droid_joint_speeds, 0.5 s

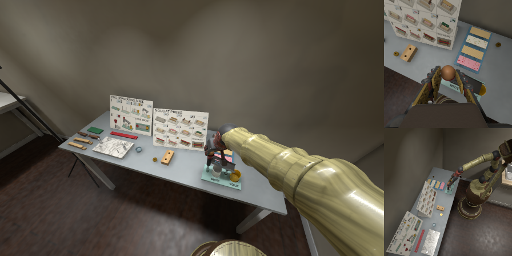R joints -22 -20 30 110 -1 33 1, 504 191 248, 43 17 -89, 37 -93 0, 40. Torso joints 190. Camera 56 209 808, 73 15 -67, 20 -98 0

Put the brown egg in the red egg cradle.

[0.00, 0.01, 0.03, 0.02, 0.00, -0.05, 0.00, 0.72, 0.000]
